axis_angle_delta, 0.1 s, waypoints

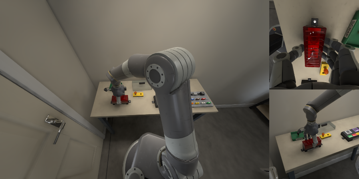R 371 437 59, 0 0 -100, 93 37 0, 54, tips 0 -42 175, 30 35 178, 0 35 178, -30 35 178. Base. Camera 12 181 729, 58 20 -79, 32 -95 0

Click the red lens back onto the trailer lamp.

position: -0.1 -0.1 0.7; rotation: -0.32 0.39 0.86 0.4; gripper: 7.4; thumb: 0.0 -1.2 0.0; index: 0.0 1.5 0.0; middle: 0.0 1.5 0.0; ring: 0.0 1.5 0.0
base: 0.0 0.0 0.0
